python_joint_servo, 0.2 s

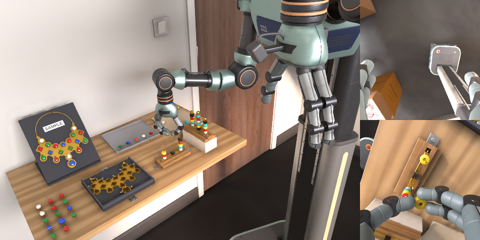R joints 1 0 101 0 -103 38, 423 -237 109, -1 0 -100, 79 -62 0, 6, tips 0 -14 129, 12 4 129, -12 14 131. L joints 16 99 129 -73 97 -52, 349 385 495, 0 0 -100, 0 -100 0, 126, tips 0 75 145, 12 -74 147, -12 -74 147. Torso joints 896. Base. Camera 630 745 739, -22 -84 -49, -95 29 -8
right.servo_j([0.024, 0.001, 1.762, 0.000, -1.789, 0.664])
right.gripper.move(0.006)
right.move_thumb(0.000, -0.014, 0.129)
right.move_index(0.012, 0.004, 0.129)
right.move_middle(-0.012, 0.014, 0.131)
left.servo_j([0.282, 1.733, 2.243, -1.270, 1.694, -0.903])
left.gripper.move(0.126)
left.move_thumb(0.000, 0.075, 0.145)
left.move_index(0.012, -0.074, 0.147)
left.move_middle(-0.012, -0.074, 0.147)
torso.move(0.896)
base.move(0.000, 0.000, 0.000)

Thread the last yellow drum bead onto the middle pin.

right.servo_j([0.019, -0.052, 1.754, -0.048, -1.769, 0.663])
right.gripper.move(0.000)
right.move_thumb(0.000, -0.012, 0.128)
right.move_middle(-0.012, 0.010, 0.129)
left.servo_j([0.275, 1.750, 2.245, -1.261, 1.676, -0.905])
